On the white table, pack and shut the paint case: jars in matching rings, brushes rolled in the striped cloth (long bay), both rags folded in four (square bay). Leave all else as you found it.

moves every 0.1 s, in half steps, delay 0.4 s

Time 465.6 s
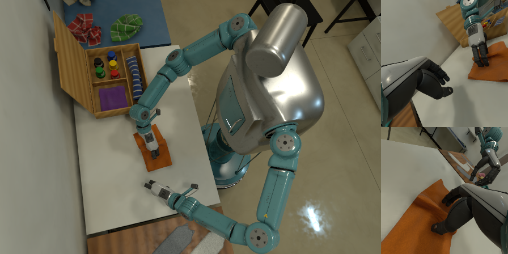C567 R492813349500600498540498409061t514506624i521581625m504583625e516749428 L498796301475593528588534467016t515469624i521438625m504438625e585722252

Rt500501500i500497500m500494500
R500506500t500498501i500499500m500496501
Rt500497501
hold
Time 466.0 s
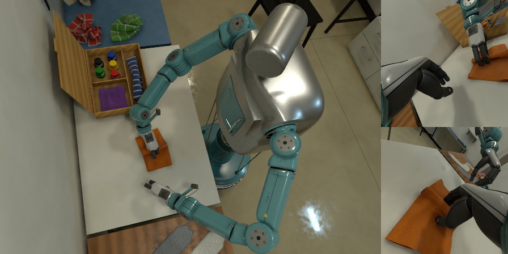C567 R492813349501600497541497409029t516527623i521569624m504574624e517749428 L498796301475593528588534467016t515469624i521438625m504438625e585722252

Rm500499500
R501508503t499497501i500500501
Rt499496501i500501501
hold
Rm500499500
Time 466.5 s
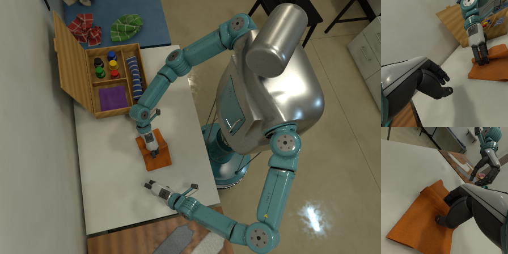C567 R492813348501600497540497409028t516526623i521568625m504570625e517749428 L498796301475593528588534467016t515469624i521438625m504438625e585722252

R499506502
hold
R499508502
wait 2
Rt500501500i500497499m500498500
Rt500507499i500493498m500496499
R501506503t501514497i500489497m500494499
Rt501516496i499490497m500494498
R502506501i499492498m500495499
Rt500508498i500494499m500495499
R500506500
